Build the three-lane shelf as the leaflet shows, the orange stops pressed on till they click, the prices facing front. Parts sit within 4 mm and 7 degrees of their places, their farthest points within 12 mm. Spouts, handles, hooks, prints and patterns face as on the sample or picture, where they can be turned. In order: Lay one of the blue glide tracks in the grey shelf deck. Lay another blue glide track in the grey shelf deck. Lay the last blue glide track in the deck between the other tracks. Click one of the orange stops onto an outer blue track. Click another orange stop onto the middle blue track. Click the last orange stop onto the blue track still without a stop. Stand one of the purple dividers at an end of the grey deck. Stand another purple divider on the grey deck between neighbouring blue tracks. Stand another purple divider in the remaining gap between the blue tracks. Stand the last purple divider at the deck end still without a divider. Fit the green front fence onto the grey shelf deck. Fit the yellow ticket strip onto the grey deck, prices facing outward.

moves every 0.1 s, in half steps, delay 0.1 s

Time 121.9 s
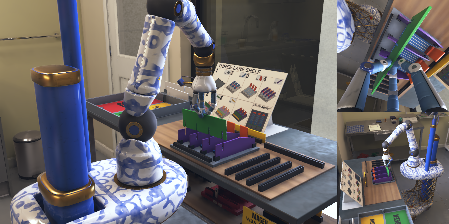C517 R530597565500600500580500560000t500489646i506504645m496504645e498499500

R500500500
hold
hold
hold
R502500498502498502500
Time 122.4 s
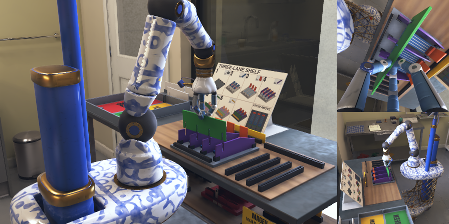C517 R530597565500600500580500560000t500489646i506504645m496504645e498499500

R504504497505498505500
R502508498
R502514498503500504500
R500520500
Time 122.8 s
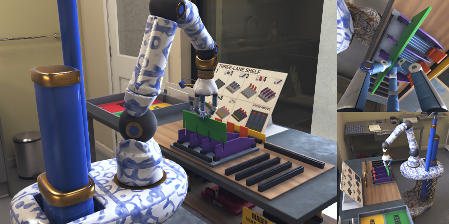C517 R531599564497600502580501561000t500489646i506504645m496504645e499499499

R500524500
R500526500
R500526500
R500524500
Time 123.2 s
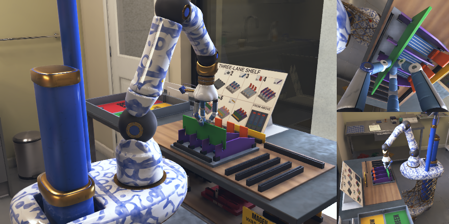C517 R531604564496600503580502561000t500489646i506504645m496504645e503500499

R500520500
R500522498
R500524500
R500524500
